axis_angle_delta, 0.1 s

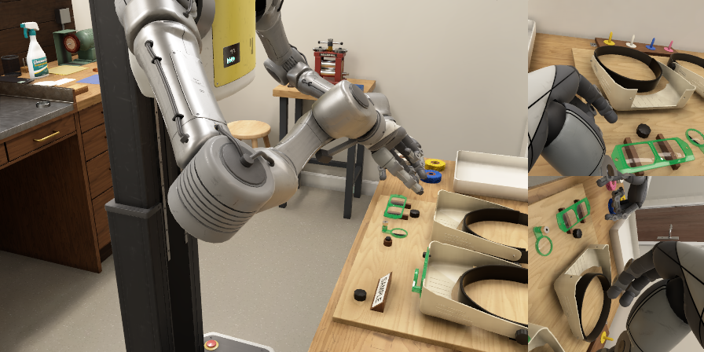R 515 -52 1050, 71 0 -71, -6 100 -5, 57, tips 12 11 134, 26 84 136, 6 84 135, -11 43 71. L 459 229 935, 0 -74 -67, -100 0 0, 41, tips 12 -11 134, 17 -90 135, 7 -47 80, -11 -43 71. Base. Camera 571 -1009 1466, -33 85 -40, 93 36 0

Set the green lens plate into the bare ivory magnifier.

right position: 0.0 0.0 0.0; gripper: 4.1; thumb: 0.2 1.1 0.0; index: 0.0 -0.5 0.0; middle: 0.0 -0.5 0.0; ring: 0.0 0.0 0.0
left position: 0.5 -0.1 -0.6; rotation: 0.82 -0.04 0.56 0.3; gripper: 1.9; thumb: 0.1 -1.9 -0.2; index: 0.1 1.9 -0.2; middle: 0.0 0.0 -0.3; ring: 0.0 0.0 -0.3
base: 0.0 0.0 0.0
